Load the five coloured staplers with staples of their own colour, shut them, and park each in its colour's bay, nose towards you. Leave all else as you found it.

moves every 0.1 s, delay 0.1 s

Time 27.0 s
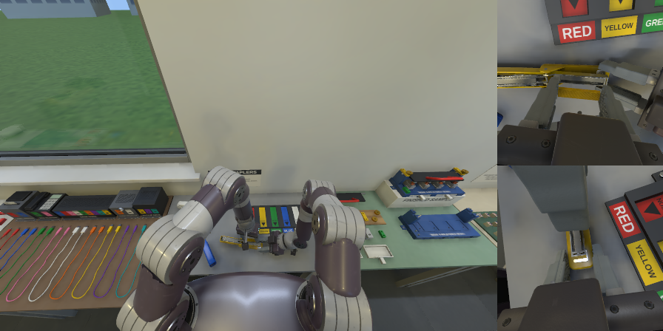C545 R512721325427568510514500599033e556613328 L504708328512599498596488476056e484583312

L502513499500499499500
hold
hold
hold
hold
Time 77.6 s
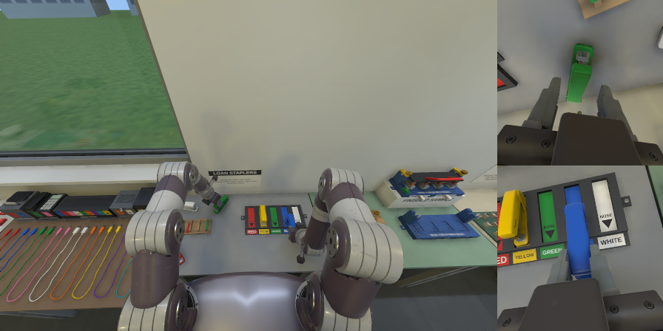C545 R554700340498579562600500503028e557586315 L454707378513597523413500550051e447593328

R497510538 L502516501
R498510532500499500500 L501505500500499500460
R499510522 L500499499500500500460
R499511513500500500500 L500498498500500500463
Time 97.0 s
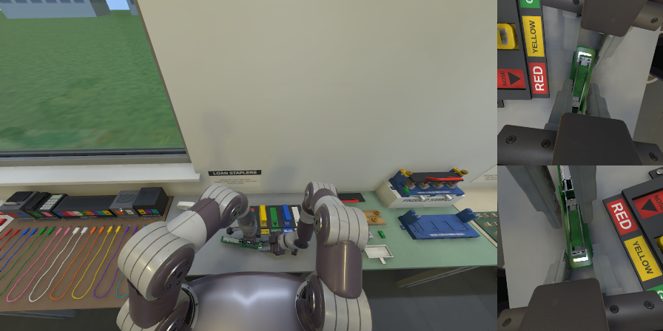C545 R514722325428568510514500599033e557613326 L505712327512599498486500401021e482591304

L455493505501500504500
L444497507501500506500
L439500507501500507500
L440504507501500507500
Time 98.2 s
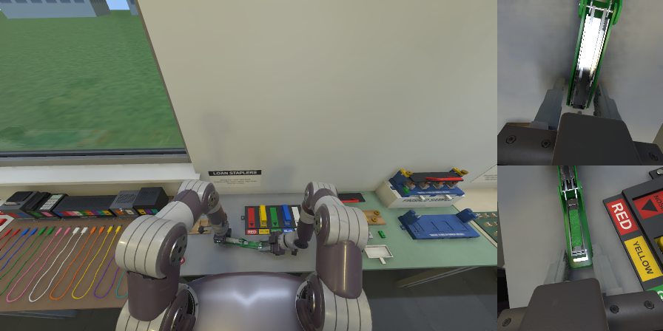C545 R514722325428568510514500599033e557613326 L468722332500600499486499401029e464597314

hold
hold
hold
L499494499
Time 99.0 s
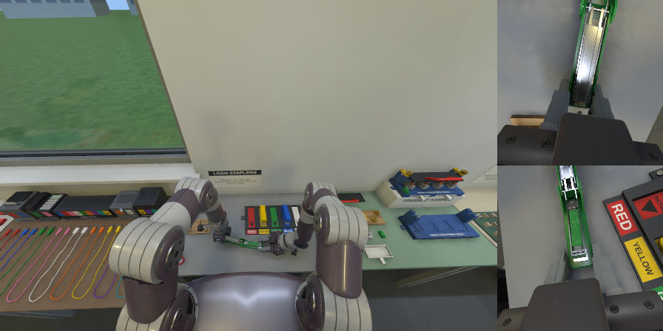C545 R513722325427568510514500599033e557613326 L467716332500600500486500401028e463593313

L512466497
L522465496
L530467495
L537474494
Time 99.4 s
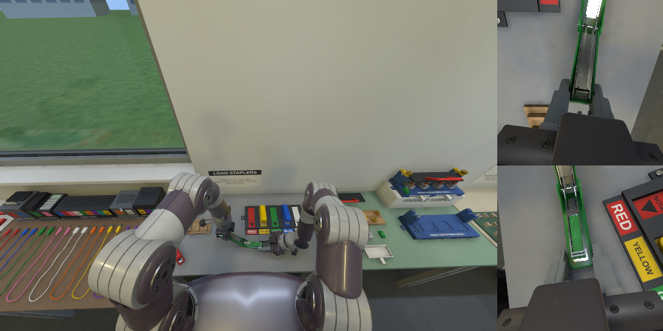C545 R514722325427568511515500599033e558613326 L474703331499600500486500401028e466582307

L542481494
L545490493500500498497
L546498493500500498500
L544508493
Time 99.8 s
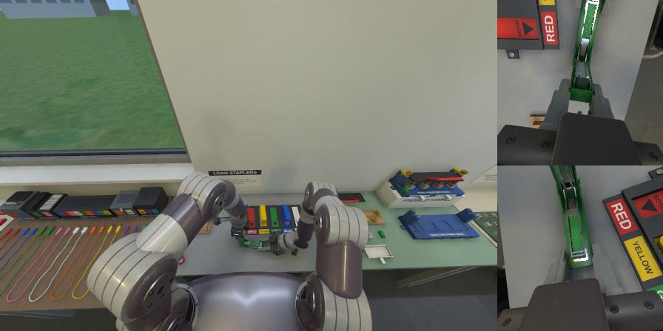C545 R514722325428569510514500599033e557613326 L491696329499600500486500401028e475576301

L540515494
L532520495
L524523496
L517523497
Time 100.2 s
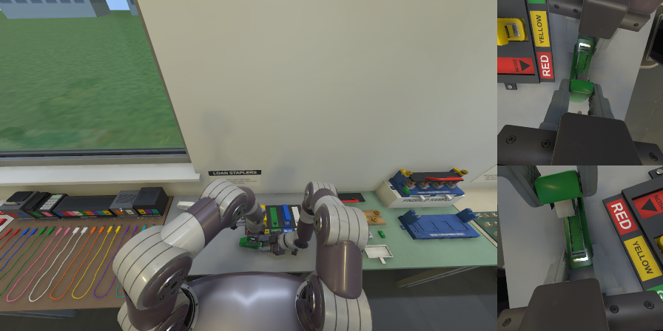C545 R514722325428569510515500599033e557613326 L506703327499600500486500401028e485583301

L512521497500500499490
L508517498500500499490
L506514498500500498490
L504511499500500498500
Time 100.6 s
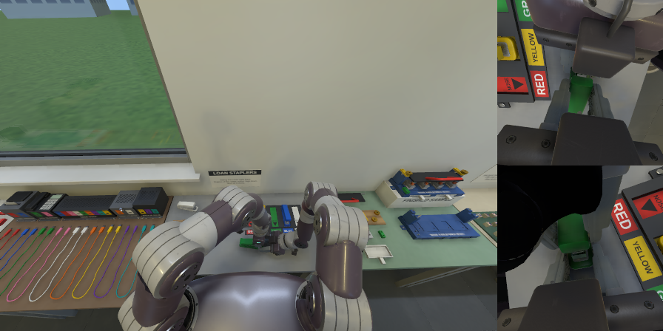C545 R514722325428569510514500599033e557613326 L511711326498600500486500401028e491591302

L502506499
L501504499
L501503499
hold
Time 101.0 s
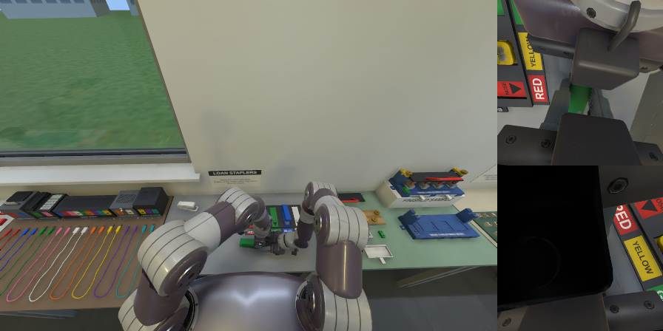C545 R514722325428568510514500599033e557613326 L512713326498600500486500401028e492593303

hold
hold
hold
R499499499501500500513 L500501499500500498516
L500500499
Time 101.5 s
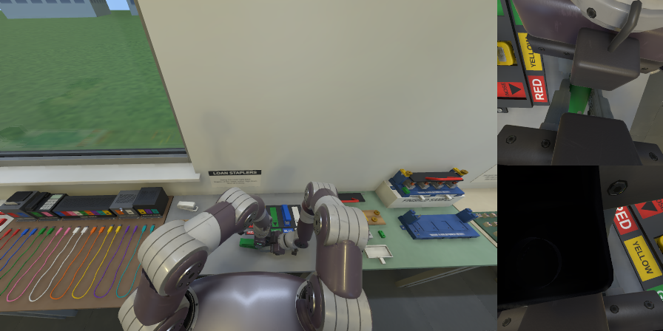C545 R514722325428568510514500599033e557613326 L512713326498600500486500401027e492593303

L500498499
R499498499 L498494499
R495490499500500497500 L490484500
R490481500499500495500 L479474500500501499508
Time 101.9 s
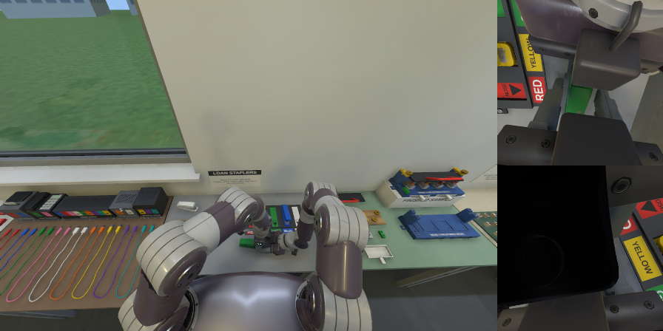C545 R513722325428568511514500599046e557613326 L512713326499600500486500401043e491593302

R487478500499500494500 L461473499500504499500
R489481500500500495500 L444481497500507500500
R493488500500500497500 L435490496500509501500
R497496500500500499460 L433496494500511501500
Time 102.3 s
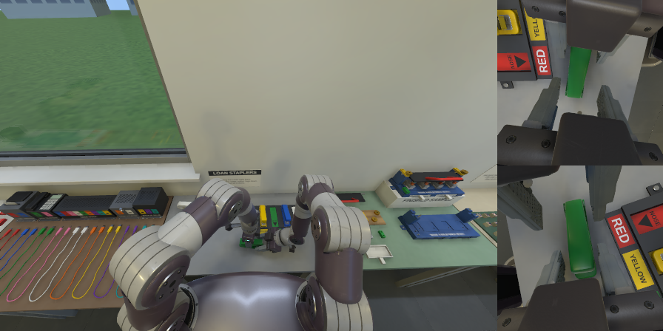C545 R510714325433574510514500599046e549602325 L498703326501600500481500402051e481582302

R500499500500500500460 L433499493500513501500
R501500500500500500460 L432499493500514501500
R500500499500500500490 L432499493500514502500
R499499499500500500490 L432500493500514502500e455497500
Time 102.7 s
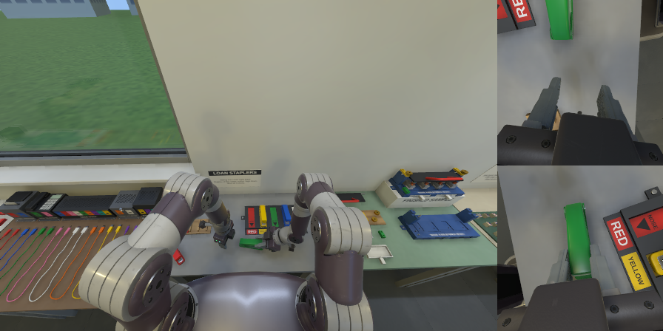C545 R509713325434575510515500599028e548600325 L470702324501600500464500407051e464578304

R499499499500500500490 L432500493500514502500e454499497
R499496499 L431499493500514501500e453499495
R500482499 L431499493500513501500e454502492
R500466499500501501500 L433499493500512502500
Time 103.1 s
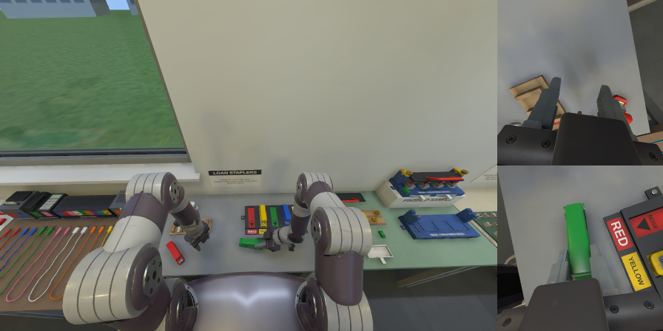C545 R509713325434575510515500599028e548600325 L443702322501600500446501416051e444577303

R500455500500506500500 L438499493500510502500
R502451501500514500500 L445499494500509502500
R509456504500528500500 L457499495500506502500
R518466508500541500500 L470499496500504502500
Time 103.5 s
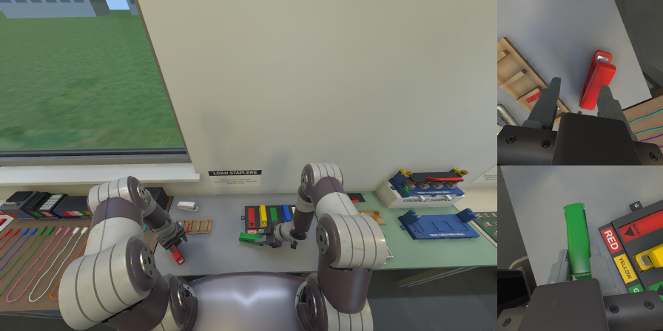C545 R510697326436575516524500597028e548583319 L418702320501600500434501425051e428579299

R529480511499547500500 L484498498
R537492511498549500500
R542499512498550500500
R542502510498549500500 L500500500
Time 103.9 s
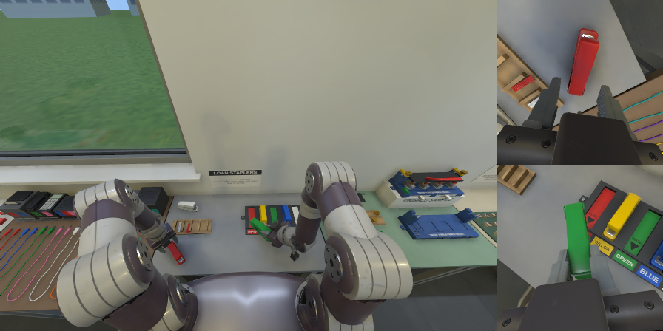C545 R521687331459577549577500564028e545574309 L410702319500600500431500427051e424579298

R536511507498542500500 L500500499500500500500
R528521505499533500500
R516526502500520500500
R506523500
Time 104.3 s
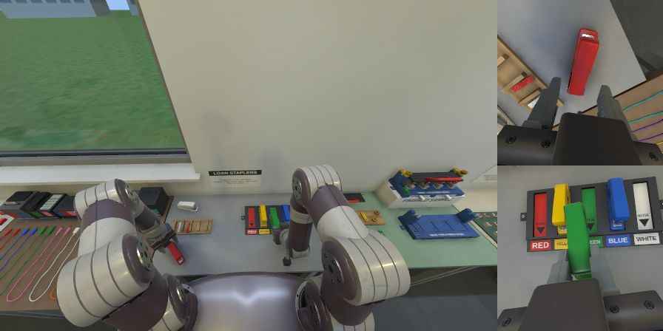C545 R536692335494579562600500509028e537578309 L410702319500600500431500427051e424579298

R502514499
hold
R501499499500500500500
R500499499
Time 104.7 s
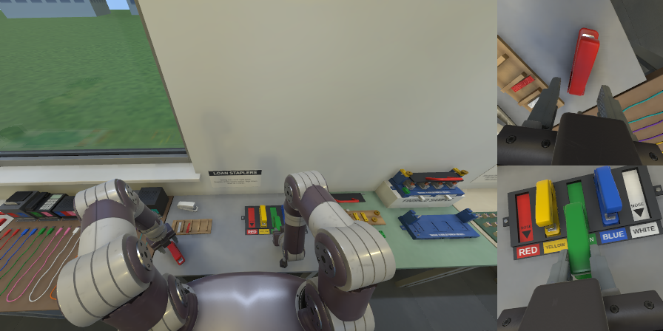C545 R537699334499578562600500502028e535585312 L409702319500600500431500427051e423579298

hold
R500500501 L502500499
R501502511 L509503491
R501505523500500499500 L516509483500501500500
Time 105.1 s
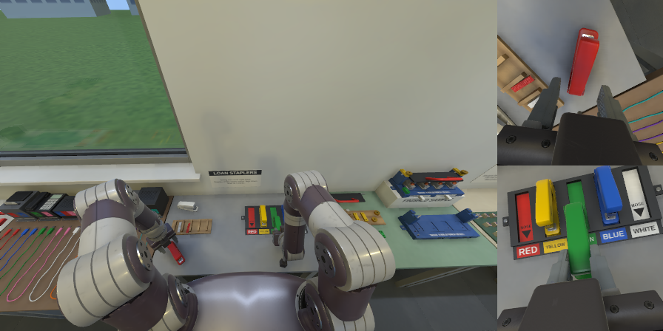C545 R537699335499579562600500502028e535585312 L410702319500600500431500427051e424579298

R502509533499499499500 L519517479
R501510539 L518523481
R501510538500500499500 L512523487
R501510532500500499500 L504519495
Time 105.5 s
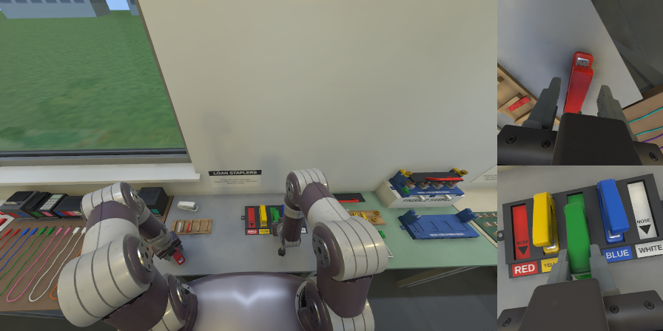C545 R537703348499580561600499503028e537587316 L416709312500600500431500428051e425583299

R500511522 L500511499
R500511514 L500504499500500500460
R500509507500500500500 L501499499500500500460
R501507502 L501498499500500500460
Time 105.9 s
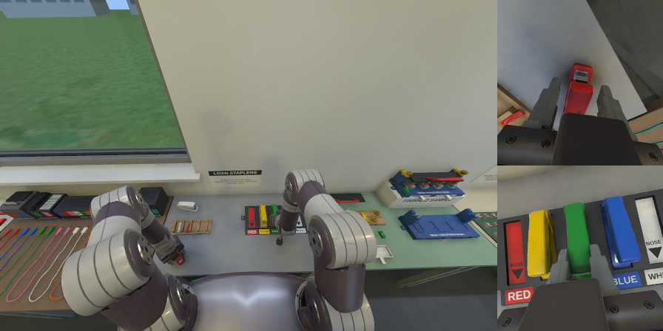C545 R537708358500580560600498503028e538592320 L418715311500600500431500428049e424588300

R501504501501500500500 L500499499500500500490
R501502502502500500500 L500499499501500500490
R500502500504500500500 L500499499501500500490
R500503497507500500500
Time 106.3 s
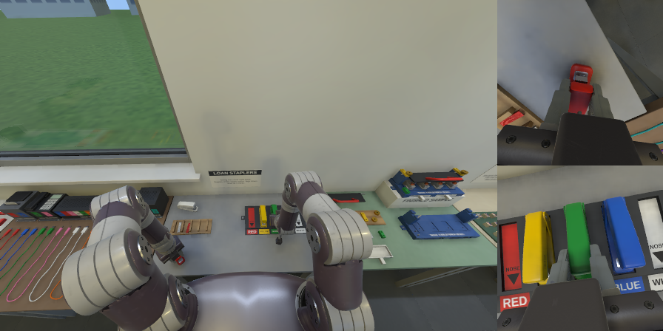C545 R537711360500580561600498503028e538595321 L417715311500600500431500428028e424588300

hold
L501497500
L501491499
L500485499
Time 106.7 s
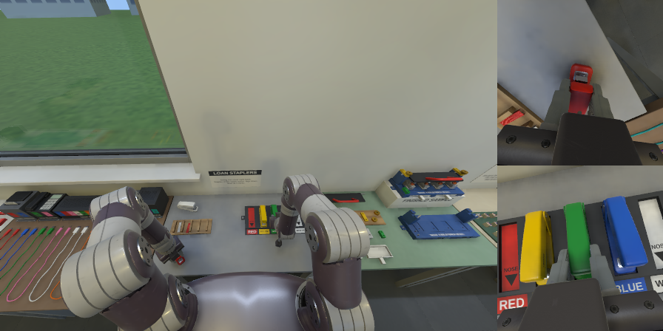C545 R537712359500576565600498503028e537598321 L418714311500600500431500428028e424588299

L500479499
L501477499
L501484499
hold
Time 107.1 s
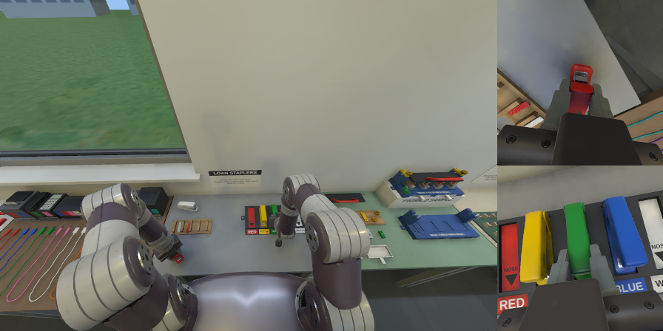C545 R537712359500576565600498503028e537598321 L417707311500600500431500428028e426581297

R501499499501500500500
hold
hold
L501498499
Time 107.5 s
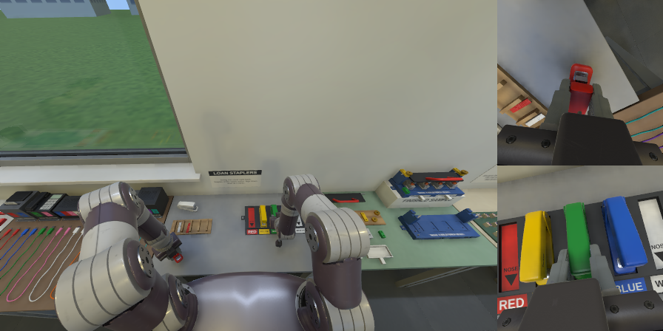C545 R537712359500576565600498503028e538598321 L418706311500600500431500428028e426580296

L501498499500500501500
hold
R502499499
hold
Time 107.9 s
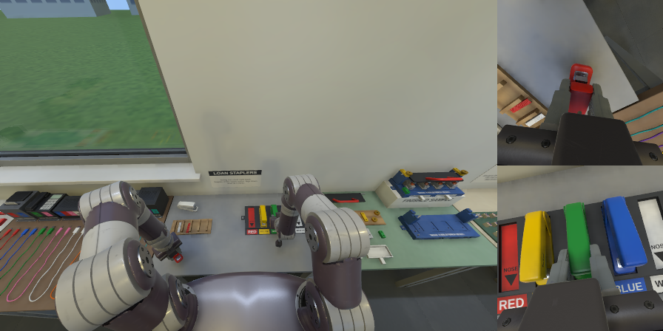C545 R537712359500576565600498503028e537598321 L418705311500600500431500428028e426580297

hold
R501501499 L513499505500494500500
R501503498500500500512 L527499511501486500500
L542499517501475500500
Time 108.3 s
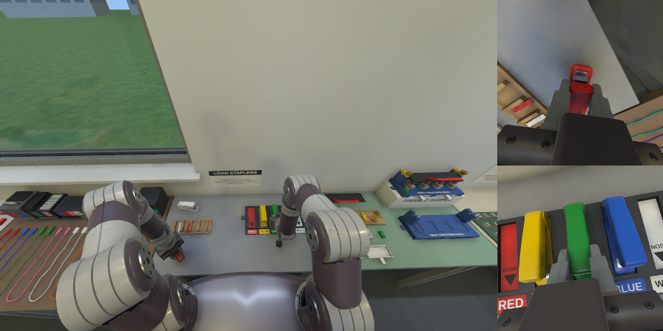C545 R538713359500576565600498503028e538599321 L421706312500600500435499424028e428580298

L552500520501466499500
L557501522500461499500e541502516
R500497498e500500501 L555502521500462499500e541506511
R500484494 L545509518501470499500
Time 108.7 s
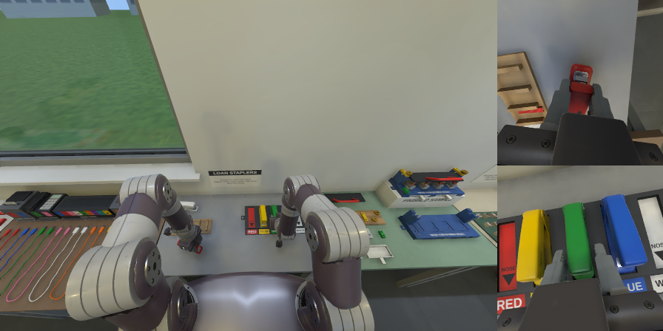C545 R538713359500576565600498503040e538599321 L441706321499600499478499402028e442580304

R499469489500498500516 L533517512501480499500
R491456483501491500500 L518519506501489499500
R481452478502482500500 L506517502
R462467475502475500500 L500510500
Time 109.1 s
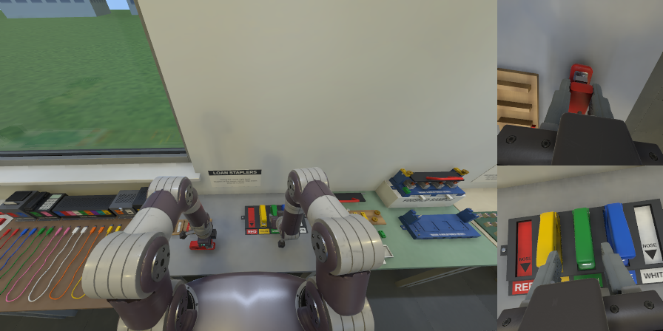C545 R535698354494575565599498512056e538588317 L452712325500600500503500400028e452586308

R444487476502470501500
R433500477502466501500 L500500499
R431504477502464502500
R431506475501462502500
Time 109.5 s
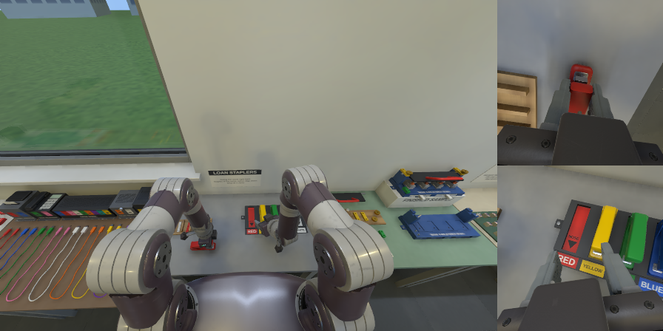C545 R512693345466573559585498552056e533581312 L452714326500600500503500400027e452588310

R432506474501461502500
R433506473501462503500
R434508473501463503500
R437513474501464503500
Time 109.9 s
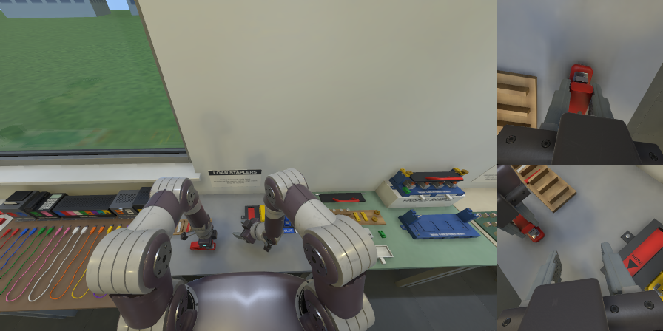C545 R485696334439571534548499588056e523585312 L453714325500600500503500400027e452588310

R445522476500467503500
R464534482500473502500
R483541489500478501500
R496537495500486501500
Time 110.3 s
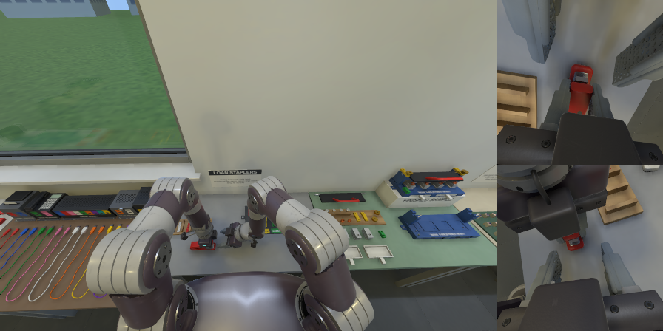C545 R466708326428569505507499600056e512596315 L453714325500600500503500400027e453588310

R500527498500493501500
R501514498
hold
R501500499500500500500
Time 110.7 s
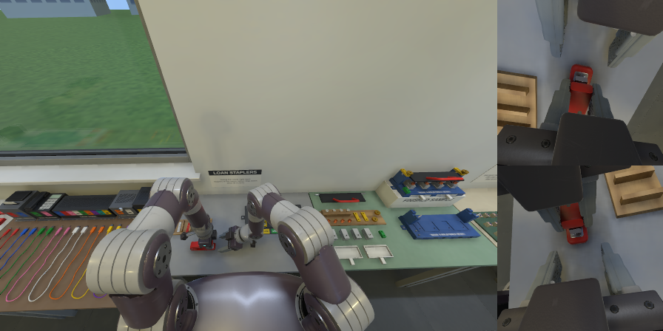C545 R465717325427568498497500600056e512608319 L453714325500600500503500400027e452588309

hold
hold
R490504499500500500490
R479509497
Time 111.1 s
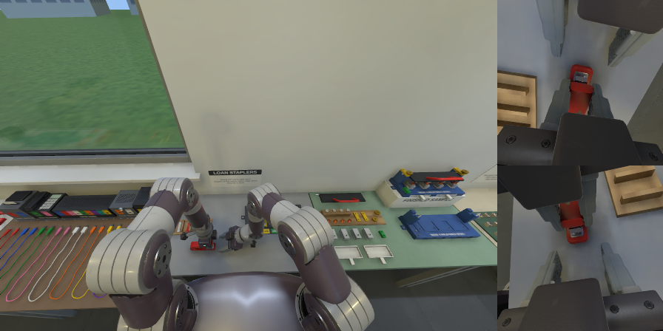C545 R465718325427568498497500600056e512608319 L453714325500600500503500400027e452588309

R475509497
R479507497500501500500
R487504498
R495503499
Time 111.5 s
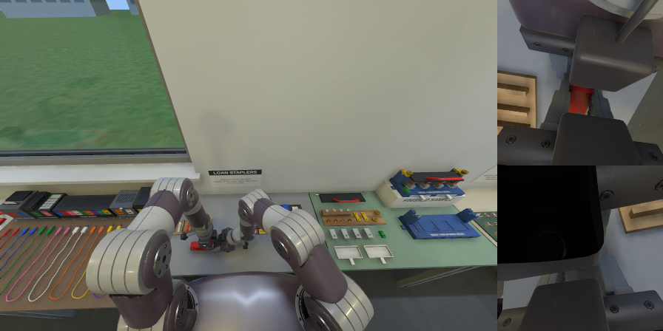C545 R455722325427569498497500600046e506613316 L453714325500600500503500400027e452588309

hold
hold
R500501499
R500501499501500500460
R500501500501500500460
